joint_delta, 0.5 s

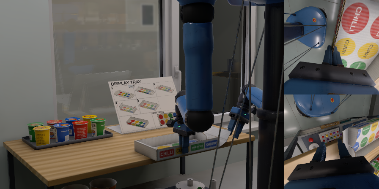R joints 25 -13 111 27 -107 -19, 337 -229 862, 2 46 -89, 0 89 46, 40. L joints -29 -14 113 0 -99 -61, 315 83 844, 0 0 -100, 100 -1 0, 6. Torso joints 750. Base. Camera -1017 1155 1357, 83 -54 -16, -54 -84 -2

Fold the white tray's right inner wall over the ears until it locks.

R305431651448574676501 L498502498500499501494 B500500500
